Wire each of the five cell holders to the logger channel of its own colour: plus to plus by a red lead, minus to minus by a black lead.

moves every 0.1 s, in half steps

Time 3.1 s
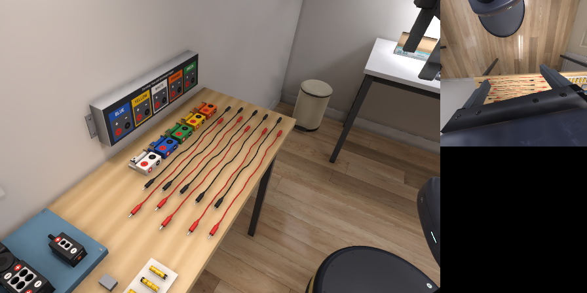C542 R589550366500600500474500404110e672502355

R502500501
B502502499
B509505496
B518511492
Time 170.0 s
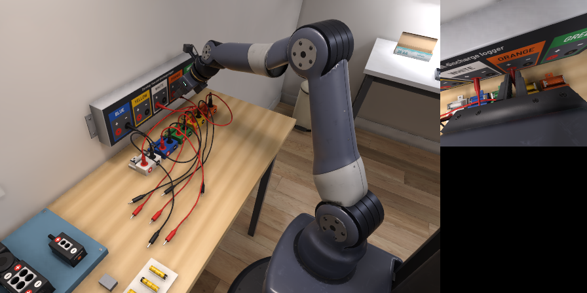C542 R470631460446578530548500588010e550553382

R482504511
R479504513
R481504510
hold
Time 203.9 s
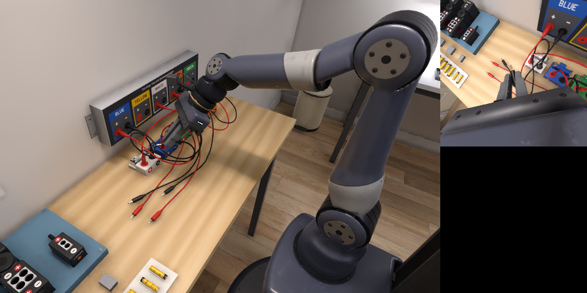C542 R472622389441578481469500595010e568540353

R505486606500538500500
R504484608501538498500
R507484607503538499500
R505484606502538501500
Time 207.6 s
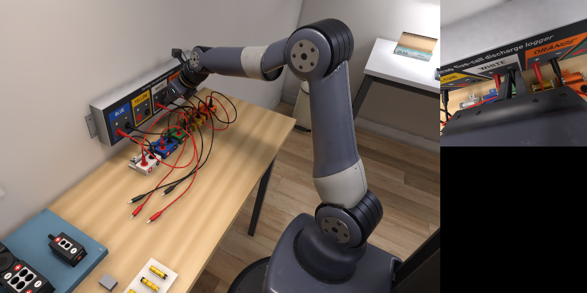C542 R463631450447579530549500587010e548551377

hold
R499500502502500501510
R499500502502500501507
R500500500
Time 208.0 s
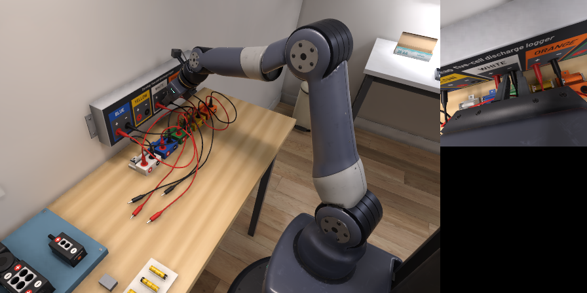C542 R462631450447579531549499587017e548551377

hold
R501488498
R502474501
R506458490500494500513
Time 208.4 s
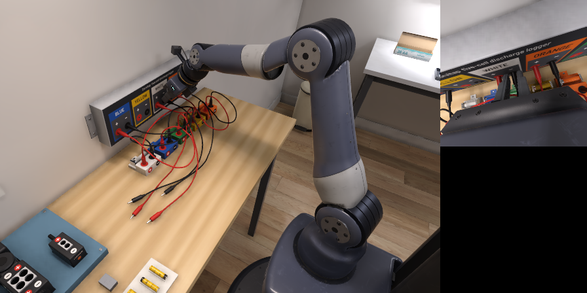C542 R462628450446579531549499587017e549551376

R514448471500486500500
R526450446500478500500
R535470421500470500500
R542488404499464502500
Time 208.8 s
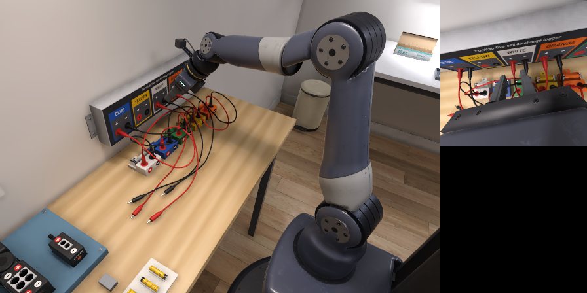C542 R468619436441578520531499595030e557545368

R545500399498464499500
R545506399498464499500
R544506396500462500500
R545506395500462500500
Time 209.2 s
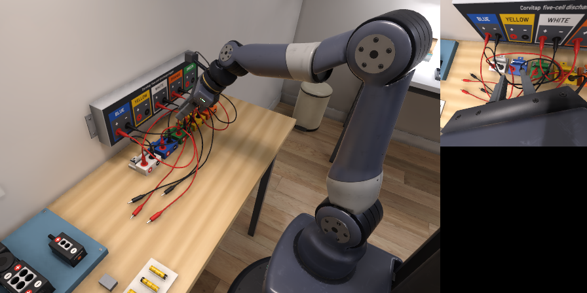C542 R478620414438578503504499600030e567541357

R543506395498462499500
R535508393498462499500
R523508394498464499500
R504508390498462499500
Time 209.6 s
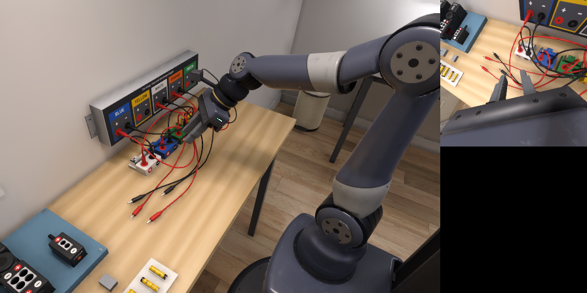C542 R484622390439578486476499597030e575539348

R484508393498462499500
R465510398498464499500
R454510403500464500500
R447518411500464500500
